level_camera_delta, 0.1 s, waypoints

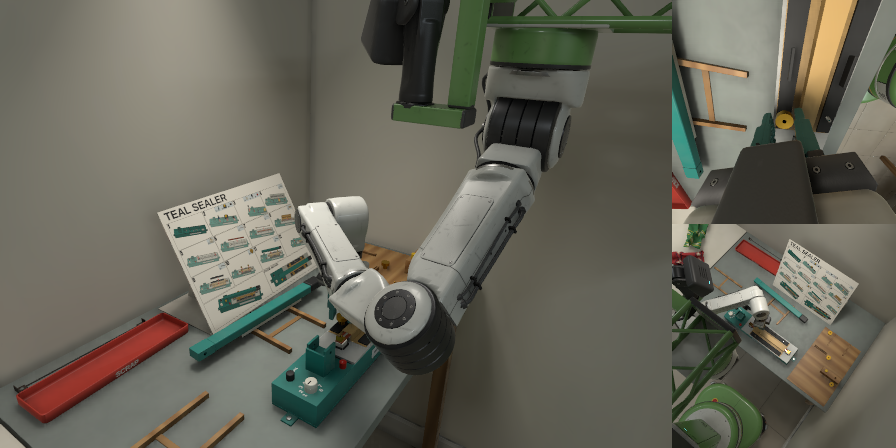R 31 530 804, 0 100 1, 96 0 -26, 30. Base. Camera 617, 1 37 93, 100 -3 0

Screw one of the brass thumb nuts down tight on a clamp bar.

R501499500500437500500 B500500500
